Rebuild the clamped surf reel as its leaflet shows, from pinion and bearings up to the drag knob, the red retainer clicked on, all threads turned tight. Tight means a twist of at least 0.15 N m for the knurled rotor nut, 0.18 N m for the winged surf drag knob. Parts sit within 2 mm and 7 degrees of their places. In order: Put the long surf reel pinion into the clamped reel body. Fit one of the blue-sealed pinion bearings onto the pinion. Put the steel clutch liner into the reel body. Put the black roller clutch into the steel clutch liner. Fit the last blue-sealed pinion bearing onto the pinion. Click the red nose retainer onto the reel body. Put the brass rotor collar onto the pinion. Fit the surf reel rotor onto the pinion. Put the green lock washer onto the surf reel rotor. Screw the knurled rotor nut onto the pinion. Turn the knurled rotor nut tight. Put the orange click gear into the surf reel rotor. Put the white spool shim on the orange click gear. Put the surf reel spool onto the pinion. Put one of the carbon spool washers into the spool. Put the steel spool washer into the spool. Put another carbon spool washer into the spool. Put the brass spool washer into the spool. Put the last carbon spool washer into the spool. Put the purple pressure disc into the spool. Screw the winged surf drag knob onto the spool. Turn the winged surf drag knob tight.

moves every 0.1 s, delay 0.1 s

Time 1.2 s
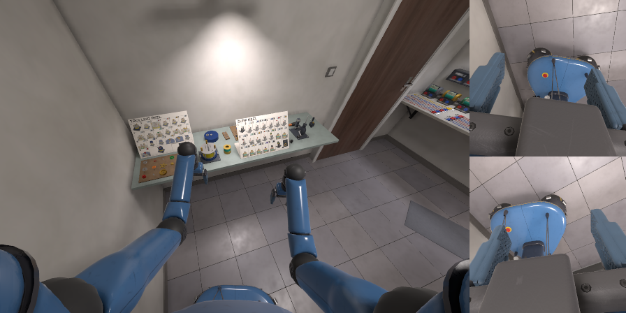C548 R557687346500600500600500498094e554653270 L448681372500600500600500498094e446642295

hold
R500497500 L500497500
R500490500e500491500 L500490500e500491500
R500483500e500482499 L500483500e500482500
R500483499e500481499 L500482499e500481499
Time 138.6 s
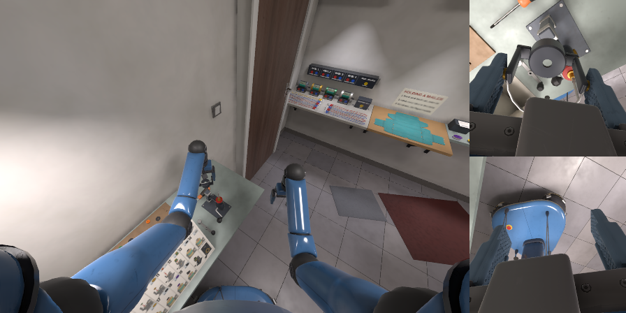C548 R557687346500600500600500498094e555653273 L459682376500600500599500515089e452639301

B462512501
B472509500
B483505500
hold
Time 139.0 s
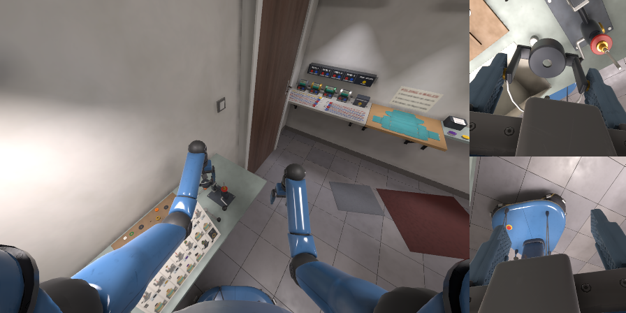C547 R558686347500600501600500498094e555653273 L459682377500600500599500515089e452639301

hold
hold
hold
hold
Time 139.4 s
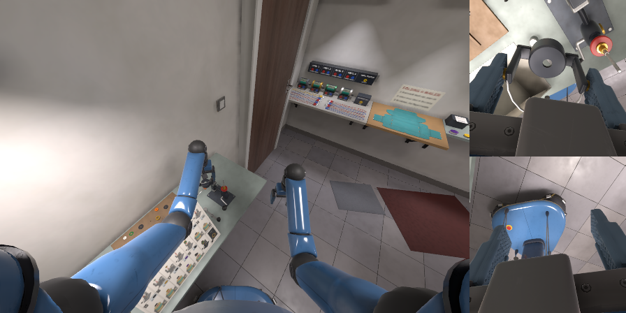C548 R557687345500600500600500498094e553653269 L458683376500600499599500515089e450638297

hold
hold
hold
hold
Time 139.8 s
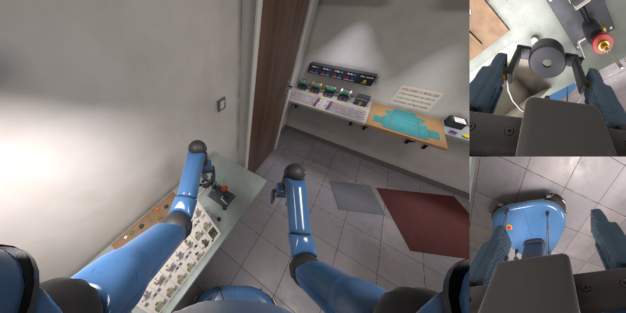C547 R558686347500600500600500498094e554653271 L459682377500600500599500515089e451639299

hold
L504496501500496500500
L509491501500490500500
L517485502500477500500
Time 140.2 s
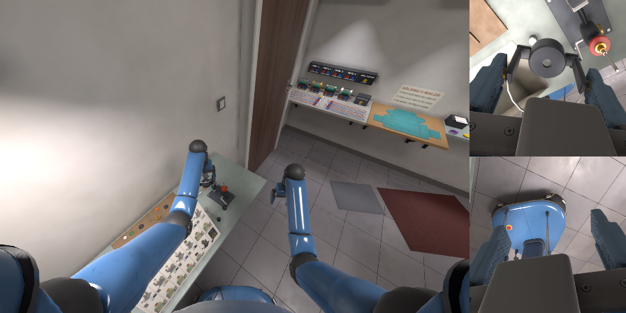C548 R557687346500600500600500498094e554653270 L460681376500600500598500519089e451638298

L523482503500465500500
L527484505500460500500
L530488506500460500500
L533494507500472500500
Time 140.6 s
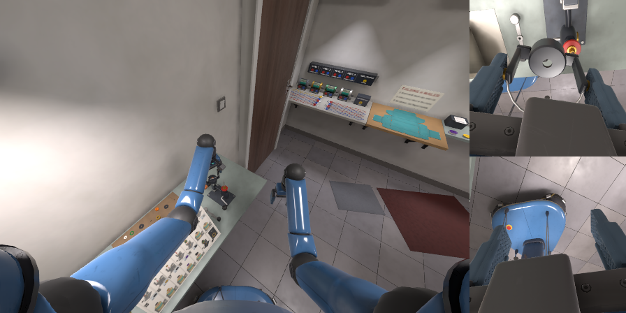C548 R557687346500600500600500498094e554653271 L470675379500600500575500566089e455635302

L533501506500486500500
L525508504
L514516502501499499500
L505528500
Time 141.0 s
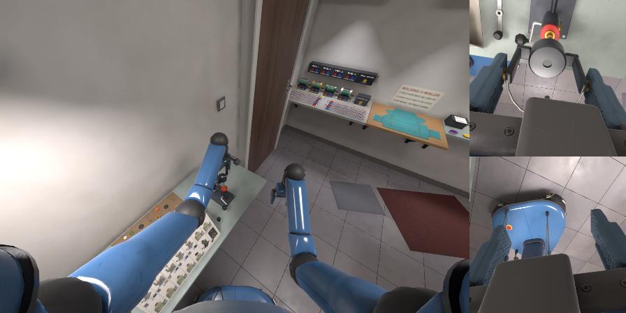C548 R557687346500600500600500498094e554653270 L482677381500600500560501580089e461631305

L501537500
L500539500500500500500
L500535500
L500524500
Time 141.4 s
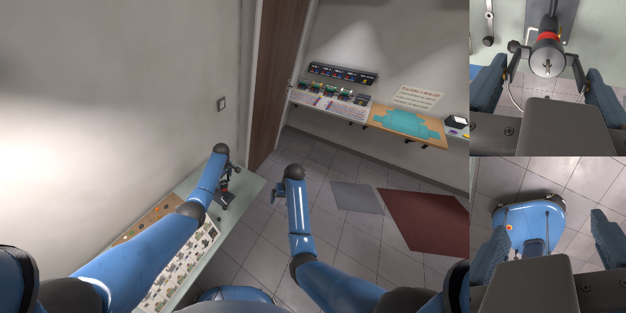C548 R557687346500600500600500498094e554653270 L483693381500600500560500580089e462631304

L500513500
L500505499
hold
hold
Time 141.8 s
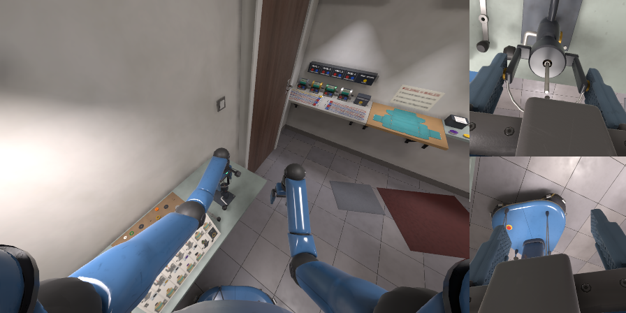C548 R557687346500600500600500498094e554653270 L483698381500600500560500580089e462631304

hold
L500500500
L500502500
L500504500
L500504500
